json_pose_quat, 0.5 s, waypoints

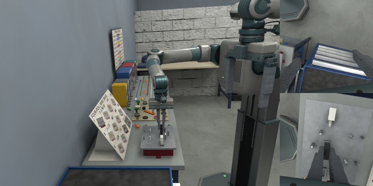R 600 31 127, 0 0 -100, 93 -38 0, 13. L 510 492 449, 0 0 -100, 0 100 0, 128. Base. Camera 994 969 684, -27 -91 -33, -95 30 -5
{"right": {"position": [0.600, 0.031, 0.127], "rotation": [0.003, 0.830, 0.558, 0.000], "gripper": 0.013}, "left": {"position": [0.510, 0.492, 0.449], "rotation": [0.001, 0.000, -1.000, 0.001], "gripper": 0.128}, "base": [0.000, 0.000, 0.000]}

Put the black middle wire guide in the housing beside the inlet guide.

{"right": {"position": [0.600, 0.031, 0.113], "gripper": 0.000}, "left": {"rotation": [0.000, 0.000, -1.000, 0.001]}, "base": [-0.001, -0.001, 0.000]}
